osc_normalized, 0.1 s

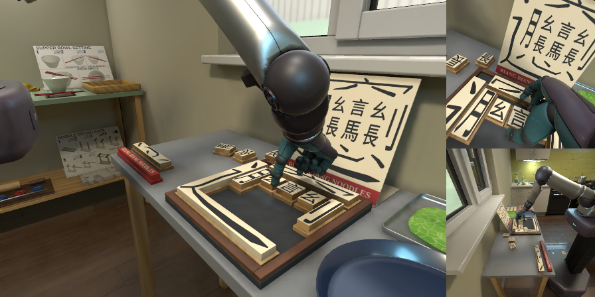R 529 -186 60, -1 35 -94, 100 1 0, 39, tips 15 10 124, 15 84 125, 6 43 74, -10 40 64, -22 40 57. Base. Camera 146 -486 288, 56 75 -35, 80 -60 -1

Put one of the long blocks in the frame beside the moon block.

[0.044, 0.125, 0.016, -0.170, 0.001, -0.001, 0.18, 0.000, 0.000, 0.000, 0.000, 0.000, 0.000, 0.000, 0.000, 0.000, 0.000, 0.000, 0.000, -0.001, 0.000, 0.010, 0.000, 0.000, 0.000]
